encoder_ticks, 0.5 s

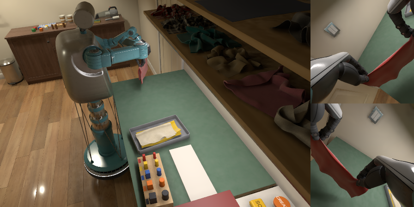R joints 89 -4 -97 97 54 -108 128, 419 46 224, 0 0 -100, 87 -50 0, 0, tips 13 38 125, 20 53 126, 5 52 126. L joints 44 34 -30 103 52 -81 -1, 525 192 223, 0 0 -100, -80 60 0, 0, tips 16 -37 125, 20 -52 126, 4 -52 125. Torso joints 366. Base. Camera -97 -1461 1033, 30 74 -60, 91 -42 -6
3055,2005,945,3150,2668,815,3502,0,13,38,125,20,53,126,5,52,126,2552,2436,1712,3216,2638,1122,2039,0,16,-37,125,20,-52,126,4,-52,125,366,0,0,2048

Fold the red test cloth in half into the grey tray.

3055,2005,945,3150,2668,815,3503,0,19,68,112,20,33,117,5,42,120,2552,2436,1712,3216,2638,1122,2039,0,18,-67,112,19,-33,117,5,-44,121,366,0,0,2048
